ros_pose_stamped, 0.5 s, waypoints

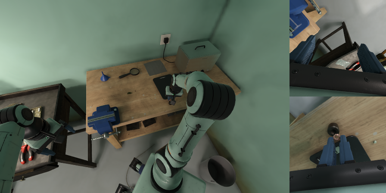R 53 -534 54, 8 -16 -98, 90 44 0, 14. L 363 -2 192, 0 0 -100, 0 100 0, 94. Camera -8 -63 704, 28 -50 -82, -87 -49 0
right_pose: {position: {x: 0.0527, y: -0.5339, z: 0.0542}, orientation: {x: 0.528, y: 0.845, z: -0.047, w: 0.076}}
right_gripper: {position: 0.0138}
left_pose: {position: {x: 0.3634, y: -0.0025, z: 0.1918}, orientation: {x: 0.000, y: 1.000, z: 0.000, w: 0.000}}
left_gripper: {position: 0.0940}

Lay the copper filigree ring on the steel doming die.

right_pose: {position: {x: 0.0514, y: -0.5319, z: 0.0361}, orientation: {x: 0.528, y: 0.845, z: -0.047, w: 0.076}}
right_gripper: {position: 0.0125}
